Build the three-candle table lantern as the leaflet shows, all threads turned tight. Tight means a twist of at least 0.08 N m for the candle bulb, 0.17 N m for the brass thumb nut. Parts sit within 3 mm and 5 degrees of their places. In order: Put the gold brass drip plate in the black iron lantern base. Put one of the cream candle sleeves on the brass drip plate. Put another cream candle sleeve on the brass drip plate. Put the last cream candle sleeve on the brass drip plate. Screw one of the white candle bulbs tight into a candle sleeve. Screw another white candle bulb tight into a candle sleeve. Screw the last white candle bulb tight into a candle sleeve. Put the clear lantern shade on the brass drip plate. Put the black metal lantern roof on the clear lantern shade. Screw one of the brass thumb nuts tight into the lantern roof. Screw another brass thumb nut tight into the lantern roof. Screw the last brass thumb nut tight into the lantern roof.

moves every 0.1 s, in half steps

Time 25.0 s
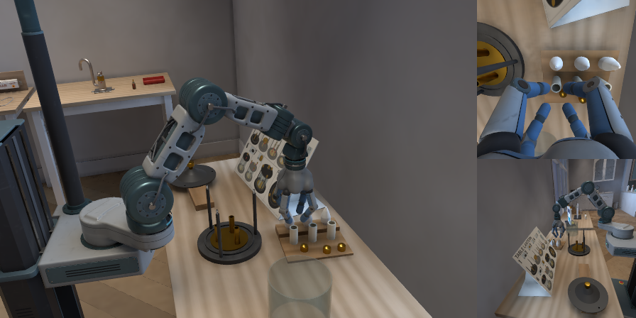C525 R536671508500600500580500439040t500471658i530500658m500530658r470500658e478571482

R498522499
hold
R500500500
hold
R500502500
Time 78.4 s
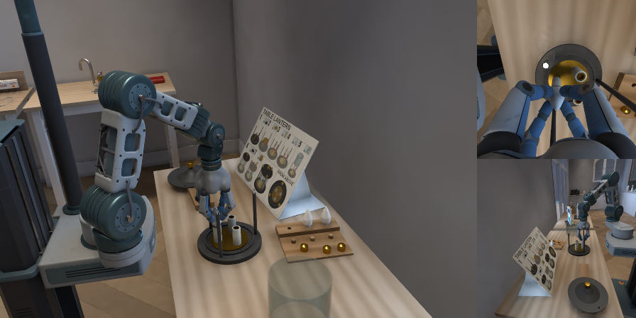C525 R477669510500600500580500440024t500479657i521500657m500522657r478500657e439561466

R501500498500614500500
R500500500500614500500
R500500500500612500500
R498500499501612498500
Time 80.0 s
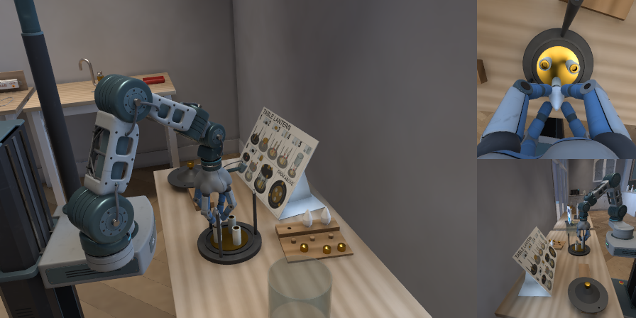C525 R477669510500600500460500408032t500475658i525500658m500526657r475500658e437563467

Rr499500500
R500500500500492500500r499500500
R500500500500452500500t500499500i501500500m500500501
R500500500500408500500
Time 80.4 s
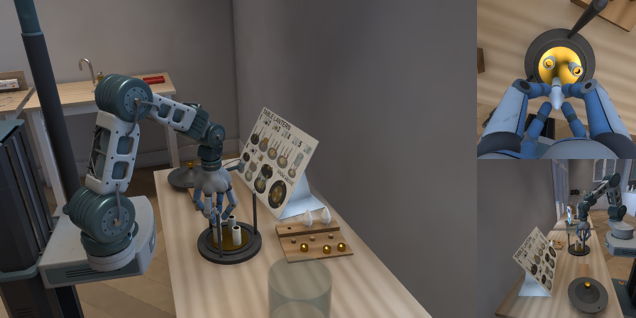C525 R477669510500600500483500402033t500474658i526500658m500526657r474500658e437563467

R500500500500386500500
R500498500500382500500m500501500
R500500500500380500500
R499500502500380500500
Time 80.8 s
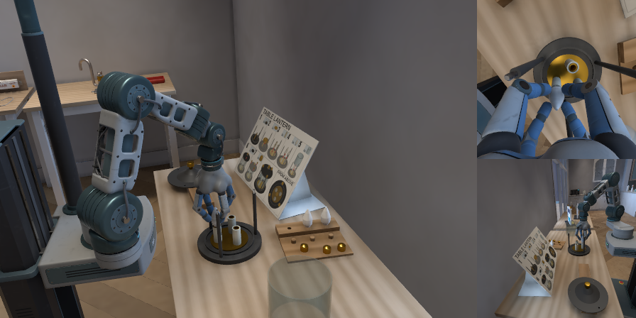C525 R477669510500600500564500423034t500474658i526500658m500526658r474500658e438561466

R500500500500382500500
R500498500500382500500
R500498500500380500500e497500501
R500500500500380500500
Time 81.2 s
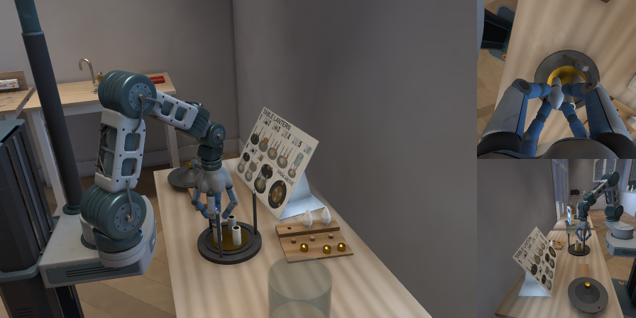C525 R477668510500600500600500499034t500473658i526500658m500527658r474500658e439561466

R498500499500380500500
R500500500500380500500
R500500500500380500500
R500500500498382499500
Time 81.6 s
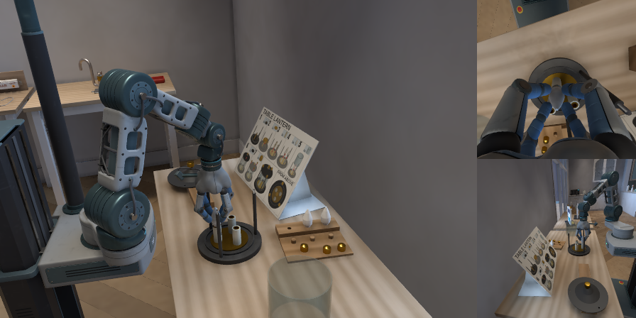C525 R477668510500600500564500576034t500473658i526500658m500527658r474500658e440560466

R502498501500382500500
R500500500500380500500
R500498500501380498500
R500498500500382500500
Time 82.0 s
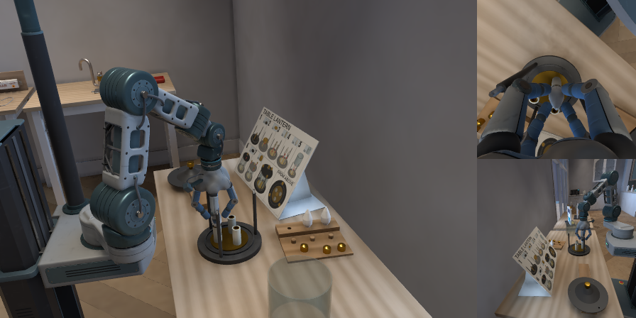C525 R477668511500600501483499598034t500474657i526500658m500527658r474500658e441559466

R500500500498382499500
R500500500500388500500e496504499
R497500501500428500500
hold
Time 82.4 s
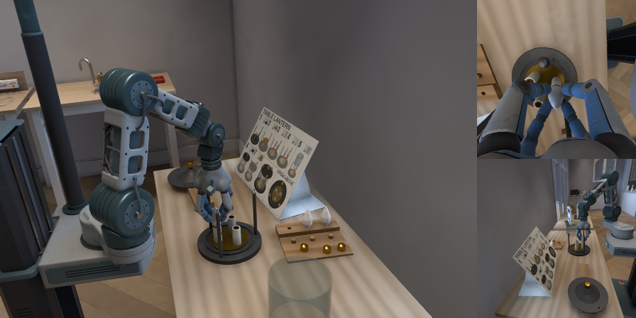C525 R477668510500600500427500569034t500473658i526500658m500527658r474500658e441559466

R502500501500496500500
hold
hold
Rt500505500i494500500m500495500r505500500
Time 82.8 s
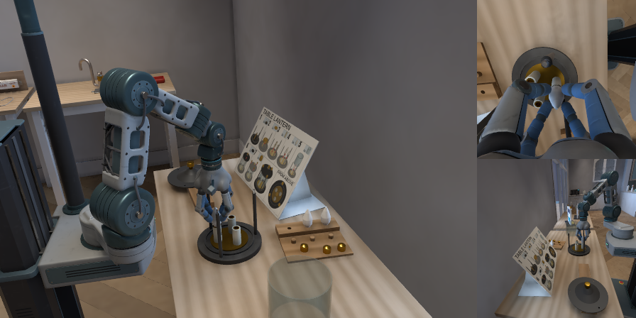C525 R477668510500600500427500569034t500474658i526500658m500527658r474500658e441559466

hold
Rt500505500m500495500r505500500
Rt500505500i499500500m500495500r505500500
Rt500500499m500497500r501500500
Rt500505497i491500496m500493496r507500496
Rt500509495i484500493m500487493r514500493
Rm500487493
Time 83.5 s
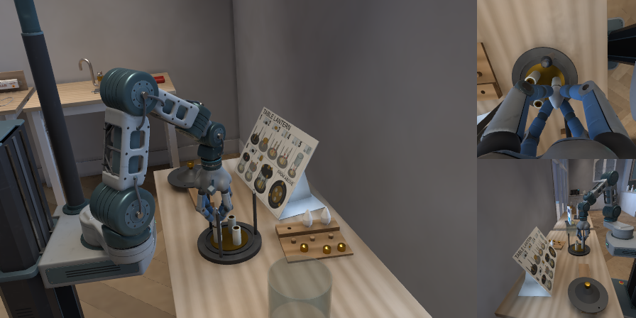C525 R477668510500600500427500569023t500479657i521500658m500521657r479500657e441559466

R500500500500508500500
R500500500500548500500
R500500500500592500500
R500500500500614500500i485500493m500487494
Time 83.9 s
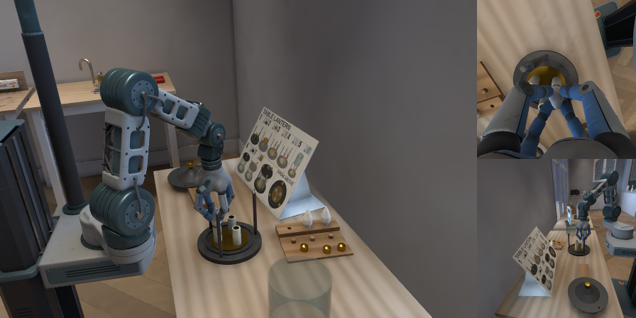C525 R477668510500600500454500589022t500479657i521500658m500521657r479500657e441559466

R500500500500618500500t500509496i484500492m500485493r515500492
R500500500500618500500t500511495i482500491m500484492r517500491
R500500500500618500500i481500490m500483491r518500491
R500500500500618500500
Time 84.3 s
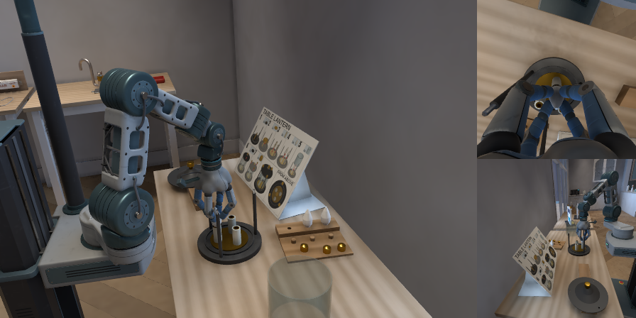C525 R477668510500600500538500593022t500480657i521500657m500520657r480500657e440559466

R500500500500618500500e494506500
R500500500500618500500
R500500500500618500500
R500500500500616500500
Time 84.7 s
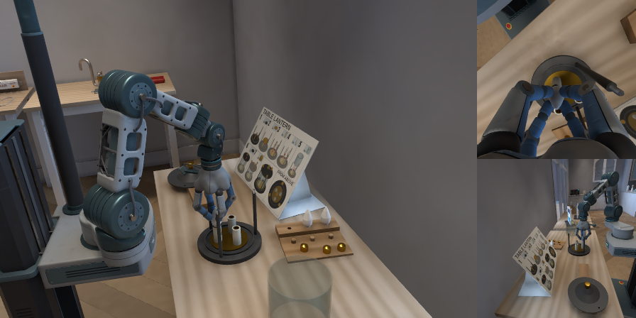C525 R477668510500600500595500531022t500480657i521500657m500520657r480500657e440560466

R500500500500618500500
R500500500500618500500
R500500500500618500500e489506500
R500500500501618498500
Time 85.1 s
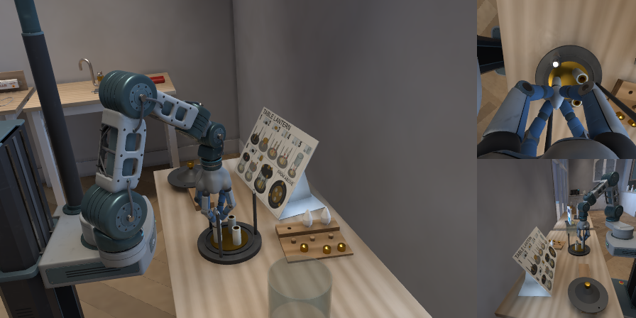C525 R477669510499600499586500449022t500480657i520500657m500520657r480500657e439561467

R498500499501618498500
R500500500500618500500
R500500500500618500500
R500504500500620500500
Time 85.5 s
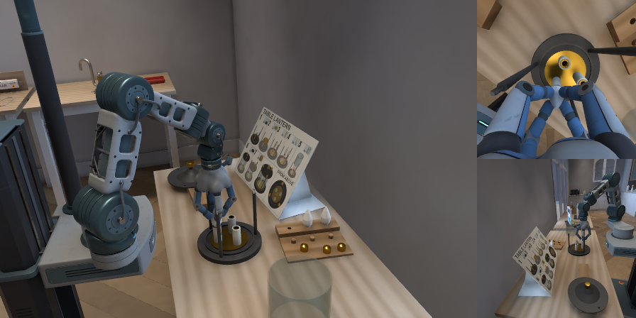C525 R477668510500600500517500401019t500481656i519500656m500519656r480500657e438562466

R500504500500612500500
R498506499500570500500
R498506499500528500500t500508497i484500493r518500491
hold
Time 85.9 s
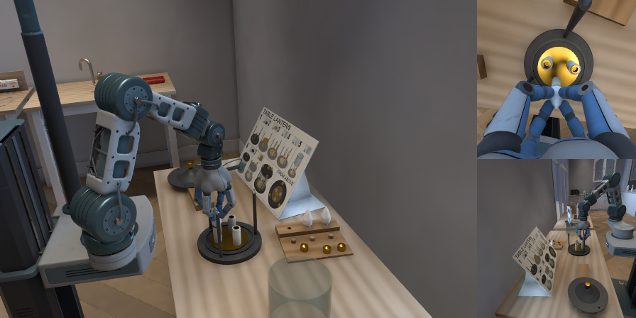C525 R477668510500600500465500406018t500482656i518500656m500519656r481500657e437562466

hold
Rt500506497i488500494m500488494r513500493
Rt500502499i496500498m500496498r504500498
Rt500499500i501500500m500501500r499500500
Rt500497500i503500500m500503500r497500500
Rt500495500i504500500m500504500r496500500
hold
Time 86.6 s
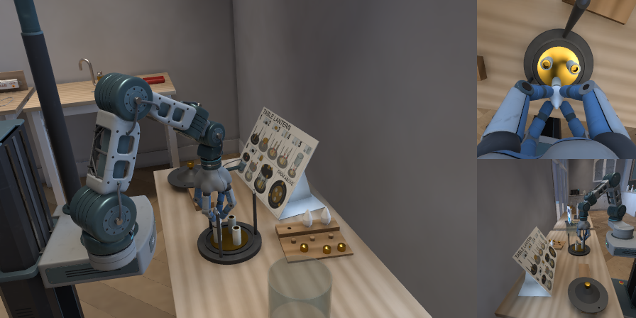C525 R477668510500600500464500407025t500479656i522500657m500522656r478500657e437562466

Ri502500500
hold
R500498500r499500500
R500484500t500499500i502500500m500501500r498500500
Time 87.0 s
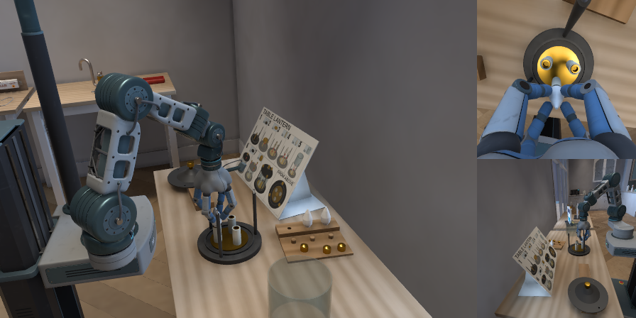C525 R477668510500600500464500407029t500476656i523500657m500524656r476500657e437562467

R500466500t500498501i503500501m500502501
R504440501500496500500t500498501r498500500
R510418502500488500500t500498501m500502501r498500501
R528408505500468500500
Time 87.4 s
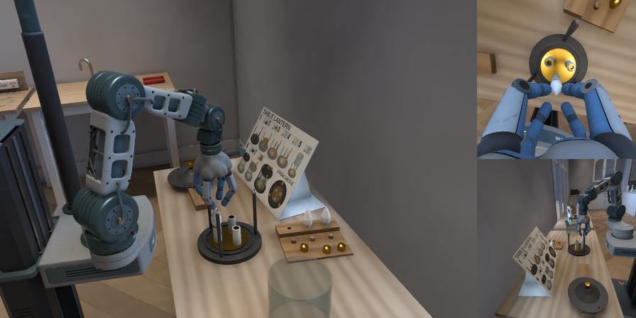C525 R479654511500600500471500404033t500474657i526500658m500526657r474500657e434560462

R548414508499446502500i501500500
R570440514499422502500
R583470517498406499500e552516533
R590490518498398499500e561522541
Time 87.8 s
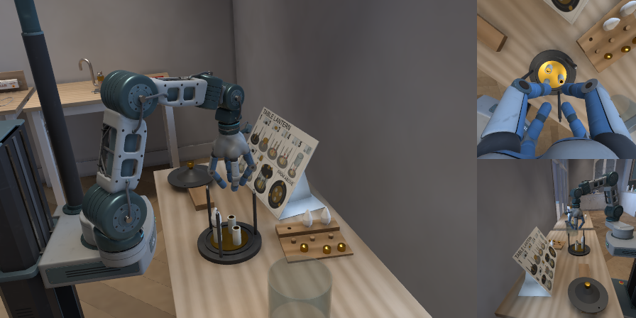C525 R494643513500600500529500404034t500474657i527500658m500526657r473500658e441560465

R590500516500396500500
R592502517500396500500
R592502519501396498500
R590500518501396498500
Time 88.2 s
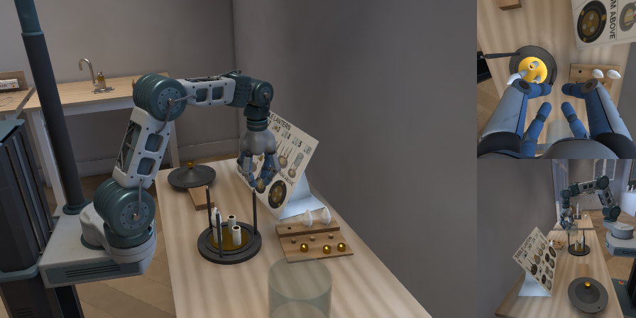C525 R513643517499600500587501450034t500474657i527500658m500526657r473500658e455565473

R590500518501396498500
R590502518501396498500e569534538
R590502518501396498500e568540535
R590510518501398498500e570546536
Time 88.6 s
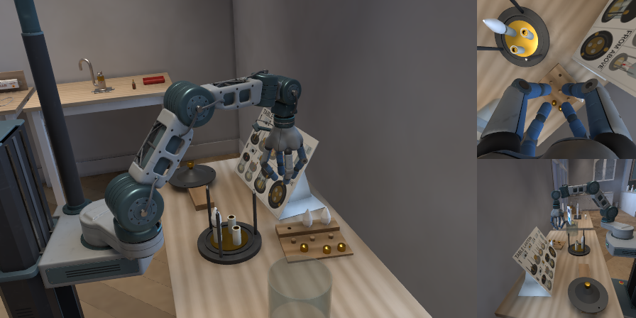C525 R532643521499600500597500524034t500474657i527500658m500526657r473500658e470572480

R588522517499400497500e568546541
R578550515499410497500
R561576513501428498500
R540590507501452498500
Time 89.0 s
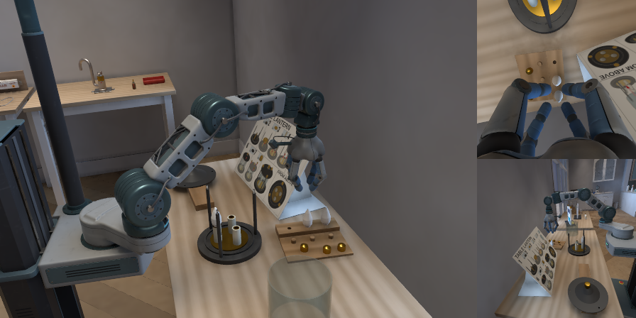C525 R547655523499600500567500574034t500474657i527500658m500526657r473500658e484582488

R522588504501474498500
R507568503501488498500
R502544501
R498520499
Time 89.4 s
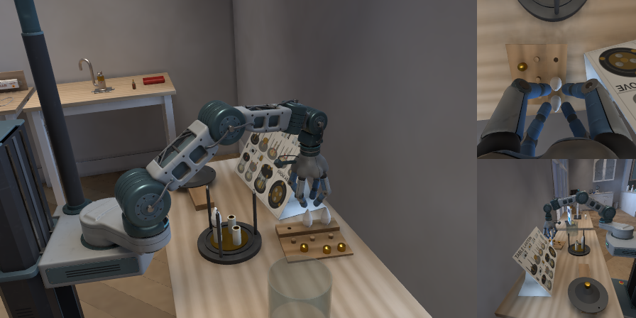C525 R549668524500600500560500580034t500474657i527500658m500526657r473500658e488588489

R498506499
hold
hold
R500512500t500496500i503500500m500504500r497500500
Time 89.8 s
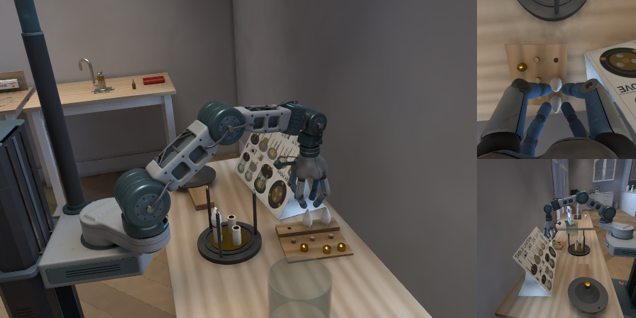C525 R549668524500600500560500580034t500473657i527500658m500526657r473500658e488588489

R498526499
R499536497
R499540497e506522500
R500542500
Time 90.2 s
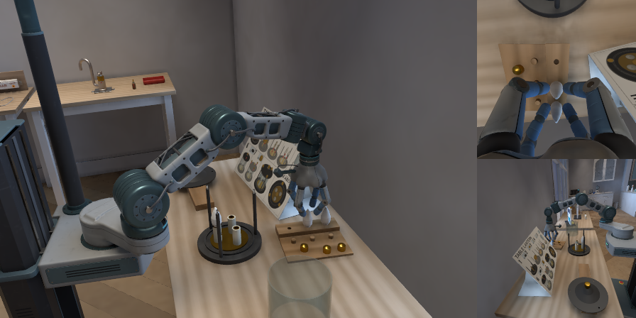C525 R549676523500600500561500580041t500470657i530500658m500530657r470500658e488591489

R500540500
R500536500
R500530500
R500516500
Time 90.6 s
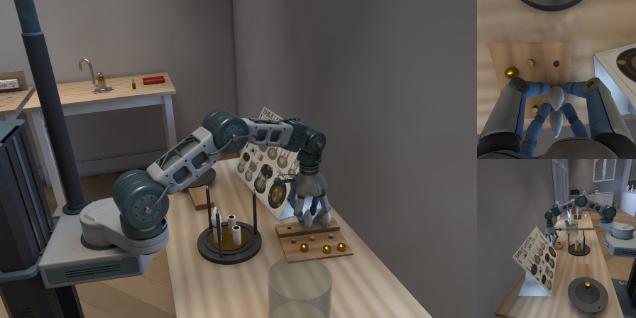C525 R549683523500600500561500580041t500470657i530500658m500530657r470500658e490594490

hold
hold
hold
Rt500504500i495500500m500496500r506500500
hold
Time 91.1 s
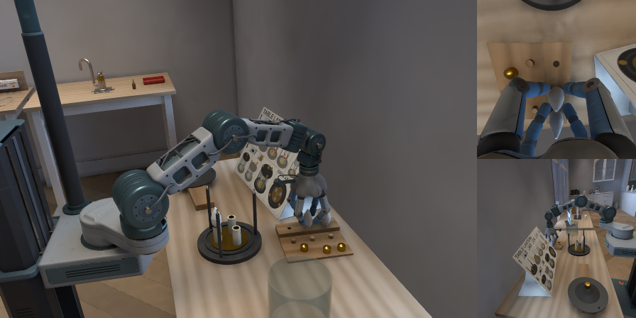C525 R549683524500600500561500580038t500471657i528500658m500529657r472500658e490594490

Rt500504500i495500500m500496500
Rt500504500i495500500m500496500r506500500
Rt500504500i495500500m500496500r506500500
Rt500504500i495500500m500496500r506500500
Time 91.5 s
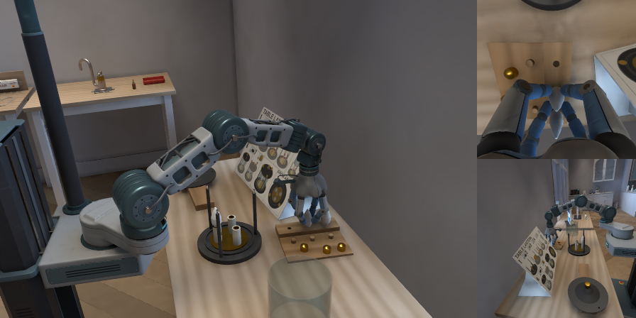C525 R549683524500600500561500580028t500476657i523500658m500524657r478500659e490594490

Rt500504500i499500499m500496500r501500499
Rt500499500m500495500r500500499
Rt500502499i494500498m500497499r507500498
Rt500505498i489500496m500493497r512500496
Rt500509496i485500494m500490494r516500493
Rm500489494
R500498500
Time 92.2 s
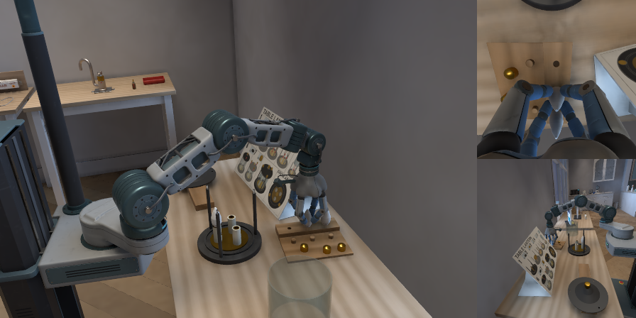C525 R549683524500600500561500580025t500478657i522500658m500522657r479500658e490594490

R500484500
R500464500
R498436499
R496414500498496499500
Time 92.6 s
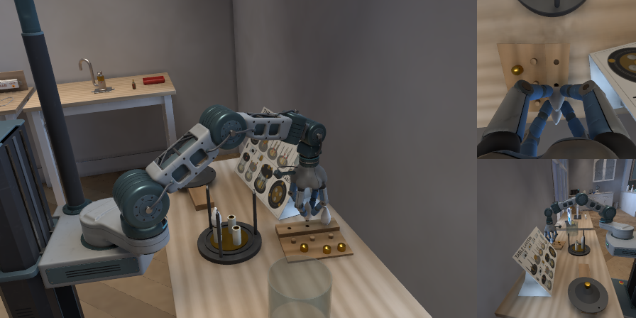C525 R549673523500600500560500580025t500478657i522500658m500522657r479500658e488591489

R491398501498490499500
R483392500499480502500e480462492
R471394497499466502500e469464486
R456398498500450500500
